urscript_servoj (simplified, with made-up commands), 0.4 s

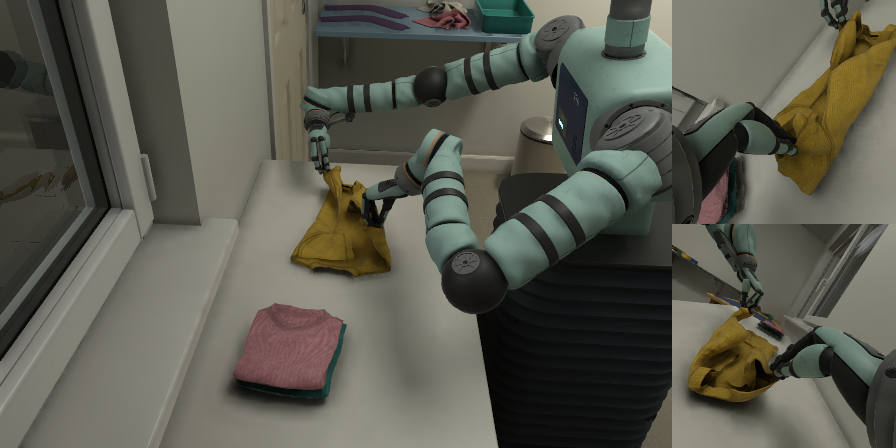R joints 62 30 -21 30 150 -114 -45, 573 -172 868, -23 56 -80, 17 83 53, 0, tips 11 38 105, 19 39 104, 2 40 106. L joints 58 41 -59 126 65 -115 114, 444 67 886, 4 0 -100, -99 11 -4, 0, tips 12 -34 106, 18 -43 106, 3 -40 105. Torso joints 231. Base. Camera 451 1002 1542, 7 -81 -58, -100 -9 1
right: servoj([1.0735, 0.5229, -0.3716, 0.5214, 2.6246, -1.9895, -0.7851])
right: rq_move(255)
right: set_thumb([0.011, 0.038, 0.105])
right: set_index([0.019, 0.039, 0.104])
right: set_middle([0.002, 0.040, 0.106])
left: servoj([1.0067, 0.7114, -1.0279, 2.1942, 1.1267, -2.0089, 1.9865])
left: rq_move(255)
left: set_thumb([0.012, -0.034, 0.106])
left: set_index([0.018, -0.043, 0.106])
left: set_middle([0.003, -0.040, 0.105])
set_torso([0.231])
set_base([0.000, 0.000, 0.0000])

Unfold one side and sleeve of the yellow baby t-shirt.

right: set_thumb([0.015, 0.057, 0.098])
right: set_index([0.016, 0.028, 0.099])
right: set_middle([0.004, 0.033, 0.102])
left: servoj([1.0072, 0.7079, -1.0298, 2.2030, 1.1333, -2.0245, 2.0008])
left: set_thumb([0.015, -0.058, 0.097])
left: set_index([0.016, -0.028, 0.099])
left: set_middle([0.004, -0.035, 0.102])
set_base([0.000, 0.000, -0.0001])
